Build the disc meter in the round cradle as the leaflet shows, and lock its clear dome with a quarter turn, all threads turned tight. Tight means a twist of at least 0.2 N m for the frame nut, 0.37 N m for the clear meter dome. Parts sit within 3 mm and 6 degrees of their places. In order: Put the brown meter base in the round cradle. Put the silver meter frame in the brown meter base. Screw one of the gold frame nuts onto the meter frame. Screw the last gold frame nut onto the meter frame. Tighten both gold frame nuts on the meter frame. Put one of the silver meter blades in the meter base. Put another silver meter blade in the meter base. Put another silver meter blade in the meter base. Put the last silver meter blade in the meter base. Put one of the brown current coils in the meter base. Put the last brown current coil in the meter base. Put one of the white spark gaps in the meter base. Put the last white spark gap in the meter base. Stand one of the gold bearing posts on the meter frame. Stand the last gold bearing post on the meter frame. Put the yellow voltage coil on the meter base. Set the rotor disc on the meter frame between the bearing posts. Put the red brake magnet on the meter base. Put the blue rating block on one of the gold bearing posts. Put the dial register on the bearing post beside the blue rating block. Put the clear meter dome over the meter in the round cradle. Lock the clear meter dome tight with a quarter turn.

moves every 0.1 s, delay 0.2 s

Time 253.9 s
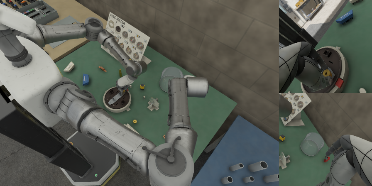C558 R558682371499600500523500597054t511502634i516599635m507547580r489543571e519609268 L476743415500600499597500522007t516465633i517431635m507451567r488453560e436657461

L498499500500446499500t500501500i500500499e473506531
L498499501500441500500i500500499
L498499500500440500500e460505537
L498499499499439499500
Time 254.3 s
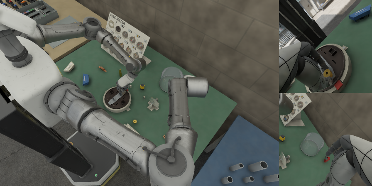C558 R558682371499600500523500597054t511502634i516599635m507547580r489543571e519609268 L476743415500600500581500559010t516466633i517429635m507453568r489454560e430659467

L498499500499442499500e458499533
L498499500499447499500i500501500
L498499499499451499500e461512519
L498499498499452498500e451540510
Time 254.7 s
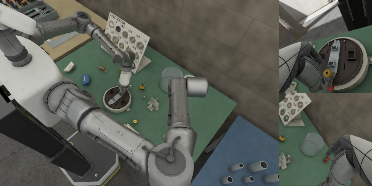C558 R557682371499600500523500597054t511502634i516599635m507547580r489543571e519609268 L476743415499600501506499600011t516467633i516428635m507453569r489454560e413659483

L497499498499452498500
L497500498500449498500
L498500498500444498500r500500501
L499500498501440498500
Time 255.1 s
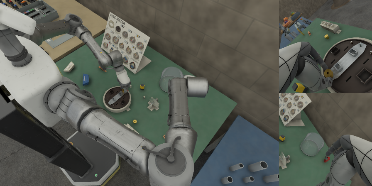C558 R558682371499600500523500597054t511502634i516599635m507547580r489543571e519609268 L476743415498600500438499579011t516467633i516429635m507453569r489454560e394672487

L500500499501439498500t500501500m500500501
L499499499501452498500
L499498500501476499500
L499499500
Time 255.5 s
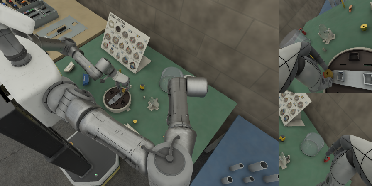C558 R557682371500600500523500597054t511502634i516599635m507547580r489543571e519609268 L476743415499600499400499505011t516468633i516429635m507453569r489454561e380703469

hold
Lt500499500
Lt500503501i500501501m500500511r500503511
L499500499i500503501
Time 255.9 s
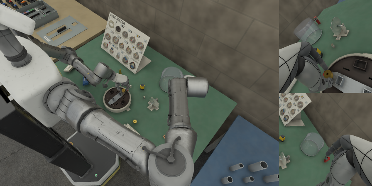C558 R558682371499600500523500597054t511502634i516599635m507547580r489543571e519609268 L476743415500600499401500484012t515469633i516429635m507453569r489454561e379709462

L499500500501514500500t500499500i500501500
L499500500501537500500t501490498i501508497m500500501r500500501
L498500501500554500500t501497500i500501500m500500501r500499500
L498499502499560500500t500497499i500504499m499500500
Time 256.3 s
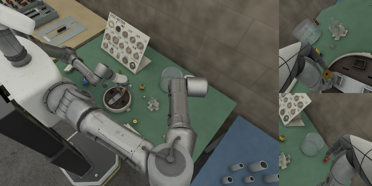C558 R557682371500600500523500597054t511502634i516599635m507547580r489543571e519609268 L476743415500600500400500492013t515471634i517431636m507453580r490457571e379708464

L498498501498558500500t501490497i502512497m500500497r500499497
L499497501498552501500t501482494i503521492
L499497501499547501500t501482494m500500496r500500497
L499497502499546501500t501482495i503520493m500500497r500500497e550448497
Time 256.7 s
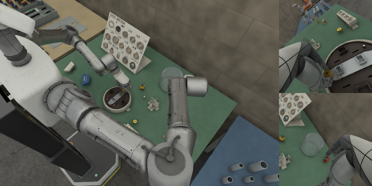C558 R557682371500600500523500597054t511502634i516599635m507547580r489543571e519609268 L476744415500600501426499568008t516467633i517432635m507453579r489456571e389681485

L499497502499546500500t501482494m500500497r500500497
L499497501499549500500t501483495m500500497r500500497
L499497500499555501500t500486496i503518494m500500497r500499497
L500497500500559502500t500489497i503516495m500500497r500499497
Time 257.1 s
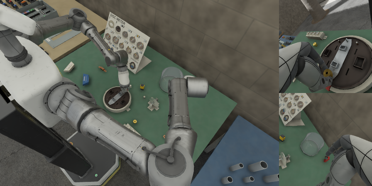C558 R558682370500600500523500597054t511502634i516599635m507547580r489543571e519609268 L476744415501600501486499599007t516465633i517433635m507453575r490456566e408659486

L500498500500560501500t499491498i502514496m500500497r500499497e548497458
L499498500501561501500t499494498i502512496m500500497r500499497
L499497500501561500500t499496499i501510497m500499497e539493458
L499497500501552500500t499498499i501506498m500500499
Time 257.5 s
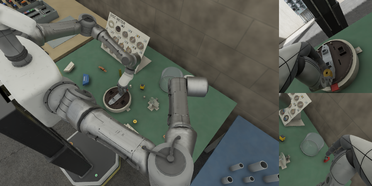C558 R558682371500600500523500597054t511502634i516599635m507547580r489543571e519609268 L476744415501600499565500576007t516465633i517432635m507453571r489455562e425659472

L500497500501529501500t500499500i500501500m500500501r500501501
L499497501501500501500t500499500i500499500r500501502
L498498501501469500500t500500499m500500502e490501514
L498499501500449500500t500501500i500500499
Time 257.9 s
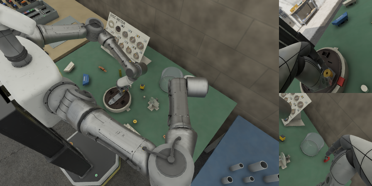C558 R558682371499600500523500597054t511502634i516599635m507547580r489543571e519609268 L476743415500600499599500517009t516466634i516431635m507452569r489454560e437657460

L498499500500441500500t500501500i500499500
L498499500500439499500t500502500i500499500e460504539
L498499500499439499500i500499500
L498499500499441499500
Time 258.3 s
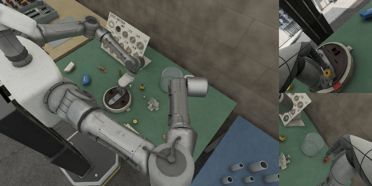C558 R558682371499600500523500597054t511502634i516599635m507547580r489543571e519609268 L476743415499600501569500572011t516467633i516429635m507452571r489455562e427659470

L498499500499447499500m500500501r500500501e464495527
L498499499499452499500m500500502r500500502e466501521
L498499498499454499500t500501500m500500502r500501503e457528514
L498499498499454498500t500501501m500501504r500501504
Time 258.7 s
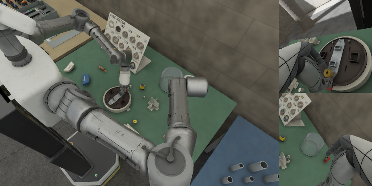C558 R557682371500600500523500597054t511502634i516599635m507547580r489543571e519609268 L476743415499600502491498600013t516469633i516428635m507452571r489455562e411657485

L497499498499452498500t500502501m500502504r500501505e448568491
L497500498500447498500m500502504r500501505
L499500499500442498500m500500502
L500499499501439498500m500500502r500500502
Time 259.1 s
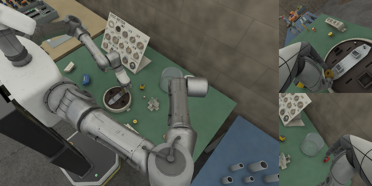C558 R558682371499600500523500597054t511502634i516599635m507547580r489543571e519609268 L476743415498600500430499571013t515470634i516427635m507454575r490456567e392675487

L499499499501444498500t500498500i500502500m499498503
L499500499501466499500t500499500i500501500r500500501
L499501500502493499500t501494499i501506499m500499501r499500500
L498501501502525499500t500499500i500502500m500500501r500500501
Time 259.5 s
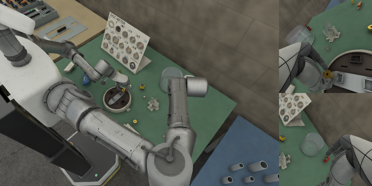C558 R557682371500600500523500597054t511502634i516599635m507547580r489543571e519609268 L476743415500600499400499495013t515470634i516428635m507454578r490456571e380706466

L498500501501549500500t500498500m500500501e508449552
L499498501499559500500t501491498i501507498m500500499r500500498
L499498501499560500500t501483495i502515495m500500496r500500497
L499497500498554500500t502480493i503518493r500500497
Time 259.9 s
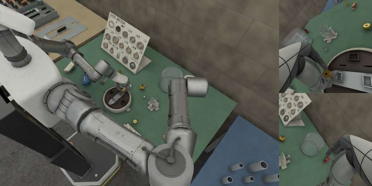C558 R557682371500600500523500597054t511502634i516599635m507547580r489543571e519610268 L476744414500600501402500521011t515469634i517430635m507453580r489457572e381699474

L500497500498547501500t501482494m500500497r500500497e553422516
L500497501499544501500t502481494i503518494m500500497r500500497
L499497502500544500500t501481494m500500497r500500497e544462490
L499496501499545500500t501482494m500500497r500500497
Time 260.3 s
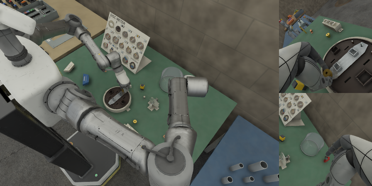C558 R558682371500600500523500597054t511502634i516599635m507547580r489543571e519609268 L476744415500600501448499585007t516466633i517433634m507453576r489456568e399666488

L499496500499550501500t501484495m500500497r500499497
L499497499500556501500t501485495i502518494m500500497r500499497
L499497499500560501500t501487496i502517495m500500497r500499497e546502460
L500497499500561501500t501488496i502516495m500499497r500499498
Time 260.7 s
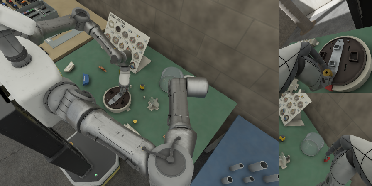C558 R557682371500600500523500597054t511502634i516599635m507547580r489543571e519609268 L476744415501600500513500599006t516464633i518431635m507453572r489456564e414657482

L499497499501561501500t500489497i501515496e543494456
L499498499501561501500t500491497i501513496r500498499
L499498500501544501500t500492498i501512497m500499499
L499497500501519500500t500494498i502510497
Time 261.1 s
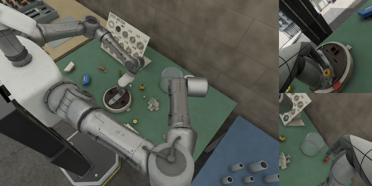C558 R558682371499600500523500597054t511502634i516599635m507547580r489543571e519609268 L476744415501600499585500553007t516464633i517431635m507452568r489455561e431657466

Lt500495499i502509498
Lt499496499i501508498
Lt500496499i501507498
Lt500498499i500503499
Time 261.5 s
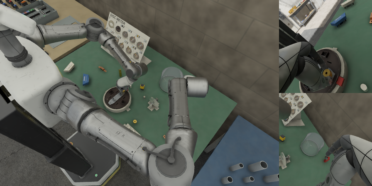C558 R557682371500600500523500597054t511502634i516599635m507547580r489543571e519609268 L476744415500600499599500516008t516465634i517431635m507451567r489453560e437656459

Lt500499500i501500500
L499498499500483500500t500501500i500499500e496499506
L498498499500458500500
L498498501500444500500t500501500i500499500
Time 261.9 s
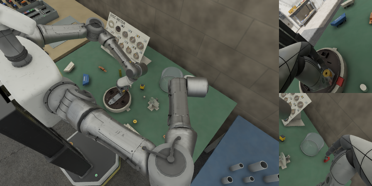C558 R558682371500600500523500597054t511502634i516599635m507547580r489543571e519609268 L476743415500600500599500517009t516466634i516430636m507451567r489453560e437656459

L497499501499440500500t500502500i500499500e463506538
L498499500499439499500i500499500
L498499500499439499500e458499537
L498499499499443499500t500501500m500500501r500501501
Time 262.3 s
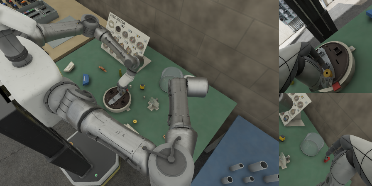C558 R558682371499600500523500597054t511502634i516599635m507547580r489543571e519609268 L476743415500600501563500578012t516467634i517428636m507451567r489453560e426658472

L499499500499450499500t500501500
L498499499499454499500e466508519
L497499498498456499500t500501500i500501500m500501505r500501505e456534513
L497499497498456498500t500501500m500501506
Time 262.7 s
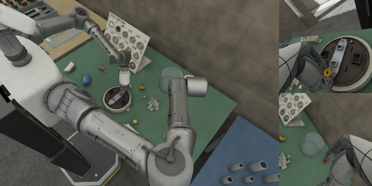C558 R557682371500600500523500597054t511502634i516599635m507547580r489543571e519609268 L476743415499600502485498599014t515469634i516427636m507451568r489454561e411655485

L497499498500453498500t500501500m500499505r500501506
L498500498500446498500t500501500m500499504r500501505
L499500498500441498500m500500502r500501504
L499499499501439498500m500500502r500501503
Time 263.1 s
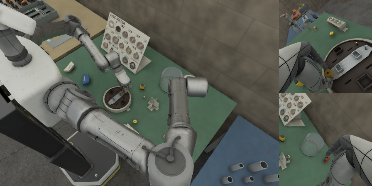C558 R557682371499600500523500597054t511502634i516599635m507547580r489543571e519609268 L476743415498600500427499569014t515470634i516428636m507452574r489455566e392675487

L499499500501448499500t500498501i500504500m500501505
L499500500501471499500t500499500i500503499
L499501500501499499500t501492498i501510497m500501502r500500499
L498501501501530499500t500499500i500501500m499500501r500500501
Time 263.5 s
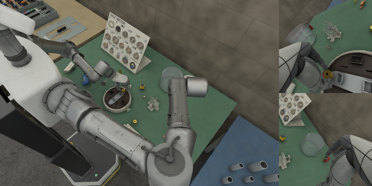C558 R557682371500600500523500597054t511502634i516599635m507547580r489543571e519609268 L476743415499600499400499493014t515470634i516429636m507452577r489457571e381705467

L498500501501552500500t501492498i501506499m499500499r500500499
L498499501500560500500t501485496i502513496m500500497r500500497e525425555
L499498500499558500500t502480494i503520493
L499497500498551501500t501483495i503519494m500500497r500500497
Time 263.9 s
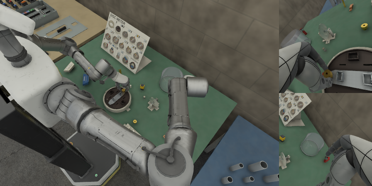C558 R557682371500600500523500597054t511502634i516599635m507547580r489543571e519610268 L476744415500600501403500526009t516468634i517432635m507453580r489457571e382696476

L499497501498546501500t501484495i503517494m500500497r500500497e552422512
L499497502499543501500t501486496i502514495m500500497r500500497
L499497502500542500500t500489497i501512496m500500497r500500497e538473488
L499497501499543500500t500493498i501510497m500500497r500499497e527506482
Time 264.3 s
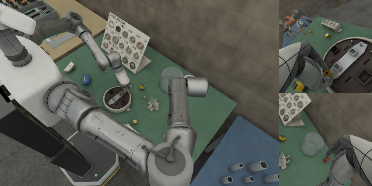C558 R558682371500600500523500597054t511502634i516599635m507547580r489543571e519609268 L476744415500600501450499586007t516466634i517433635m507453576r489456567e400663489

L499497500499549501500t500494498i502510497m500500497r500499497
L499498500500556501500t500495499i502509498m500500497
L500498499500560501500t499495499i501510497m500500497r500499498
L499498499500561501500t499494498i501513496m500499497e546497457
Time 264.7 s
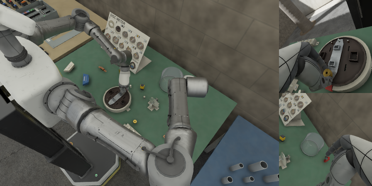C558 R557682371500600500523500597054t511502634i516599635m507547580r489543571e519609268 L475744415501600500513500599007t516465633i517431635m507453572r489456563e414658482

L499498499501561501500t499495499i501511497r500499499
L499498500501560501500t500496499i502509498r500499499e537492458
L499497500501543501500t500498500i501504499
L499497500t500499500i500500499m500501501r500501500
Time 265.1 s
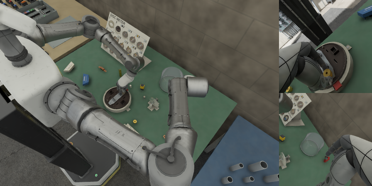C558 R558682371500600500523500597054t511502634i516599635m507547580r489543571e519609268 L476744415501600499585500552008t516465634i516431635m507452568r489455561e431658466

L499498500501487500500t500501500i499500500r500501501
L498498500501460500500i500499500e482505521
L498499501500444500500t500501500
L498499500499440500500t500502500i500499500e463506538
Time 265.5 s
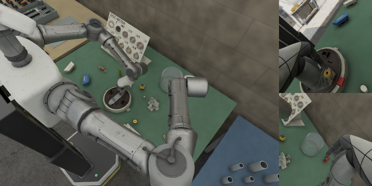C558 R558682371499600500523500597054t511502634i516599635m507547580r489543571e519609268 L476743415500600500596500526009t516466634i516429635m507452569r489455561e436657461

L498499500499439499500
L498499499500439499500e457499537
L498499499499443499500
L498499500499449499500t500501500m500500502r500501502
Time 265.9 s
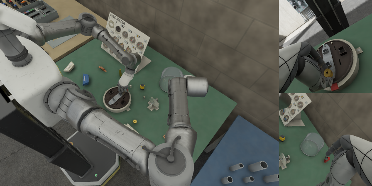C558 R558682371500600500523500597054t511502634i516599635m507547580r489543571e519609268 L476743415500600501544499590012t516468634i516428636m507453569r489455561e421659476

L497499499498453499500t500502500m500501505r500501506e462512519
L497499498498454498500r500501506e453538511
L497499497499454498500m500502505r500501506
L497499497500450498500t500501500m500499506r500500504e450574484
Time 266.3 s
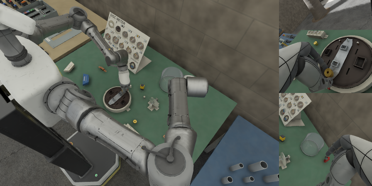C558 R558682371500600500523500597054t511502634i516599635m507547580r489543571e519609268 L476743415499600501468498595013t515469634i516428636m507453571r489456563e406659487

L498500498500444498500r500500503
L499500499500440498500m499499504r500500502
L500499499501439498500
L499499499501452499500
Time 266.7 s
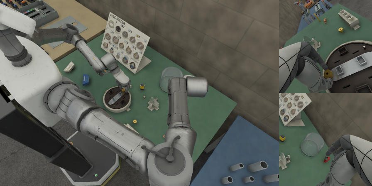C558 R557682371500600500523500597054t511502634i516599635m507547580r489543571e519609268 L475743415499600500412499548014t515470634i516427636m507453578r489456570e385687482

L498499499501476499500
L499499500501493499500
hold
hold
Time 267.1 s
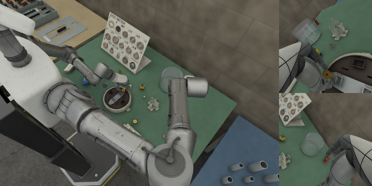C558 R558682370499600500523500597054t511502634i516599635m507547580r489543571e519609268 L476743415500600499401500485014t515471634i516427636m506454580r489457571e380708463

L498500500t500498501i500504500
L498500499500504500500t500499500i500504499
L499500499500525500500t500491498i501511497m500499499r500500499e501475528
L499500500500548500500t500498500i500502500m500499501r500500501
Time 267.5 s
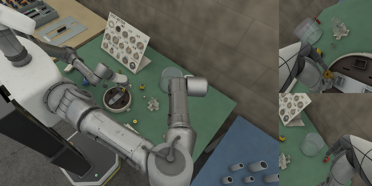C558 R557682371500600500523500597054t511502634i516599635m507547580r489543571e519609268 L476743415500600500401500484014t515470634i516428636m506454580r489457571e380709463

L499499502500559500500t500495499i500504499m500499500r499500500
L499498502499559500500t501486496i502511497m500500497r500499497
L499497501498553500500t502480493i503518493r500500497
L500497501498548501500t501483495i502516495m500500497r500500497
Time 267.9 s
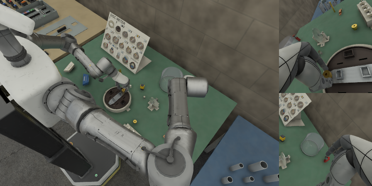C558 R557682371500600500523500597054t511502634i516599635m507547580r489543571e519609268 L475744414500600502409499542010t515468634i517432635m506453580r489457571e383691479

L500497502499545501500t501485496m500500497r500500497e554432503
L500497502500544500500t501485496m500500497e543465490
L500496501499544500500t500488497i502514496m500500497r500500497e530499483
L500497501499549501500t500490497i502512496m500500497r500499497e532510475
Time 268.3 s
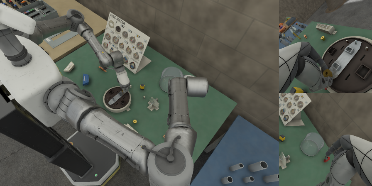C558 R558682371500600500523500597054t511502634i516599635m507547580r489543571e519609268 L475744415500600501461499592007t516466634i517433635m507453576r489456567e404660488

L500497501500556501500t500493498i502509497m500500497
L500497500500560501500t499496499i501507498m500500497r500499497
L500497499500560501500t499499499i501507498m500499497r500499498e547496458
L500497499501561501500t499497499i501509498
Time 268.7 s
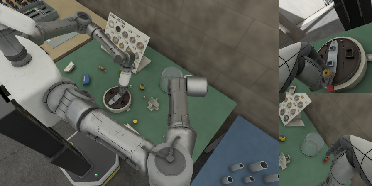C558 R557682371500600500523500597054t511502634i516599635m507547580r489543571e519609268 L475744415501600500532500595007t516465634i517431635m507452572r489455563e417660479

L500497500501561500500t499496499i501510498e539492458
L499497500501545501500t500498500i501505499
L499497500502521501500t500500501i500500499m500501501
L499497501501490500500t500501500i500499500
